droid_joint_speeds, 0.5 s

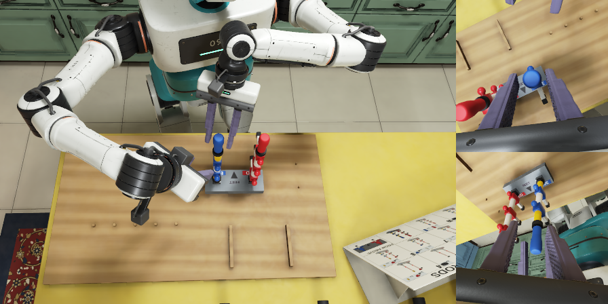R joints 112 36 -87 70 -46 106 103, 454 -147 347, -29 43 -86, -83 -56 0, 44. L joints 110 9 -73 104 -86 94 63, 381 -73 307, 31 -22 -93, -57 -82 0, 43. Torso joints 295. Base. Camera 766 -221 1103, -39 18 -90, 32 95 5

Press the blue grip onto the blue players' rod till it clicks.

[0.00, 0.00, 0.00, 0.00, 0.00, 0.00, 0.00, 0.66, 0.29, 0.12, 0.25, -0.18, 0.47, 0.20, -0.43, 0.67, -0.001, 0.000, 0.000, 0.000]
